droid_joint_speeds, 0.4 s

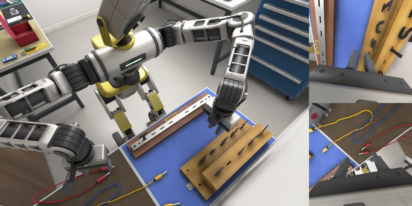R joints 130 69 -117 118 -73 93 72, 363 -300 878, 0 0 -100, -44 -90 0, 66. L joints 111 29 -107 91 109 -83 -30, 469 118 848, 0 0 -100, 100 4 0, 22. Torso joints 238. Base. Camera 631 -213 1439, -53 29 -79, 56 82 -7

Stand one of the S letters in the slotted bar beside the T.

[0.00, 0.00, 0.00, 0.00, 0.00, 0.00, 0.00, 0.40, -0.17, -0.05, -0.01, -0.41, -0.08, 0.00, -0.32, 0.80, 0.000, 0.000, 0.000, 0.000]
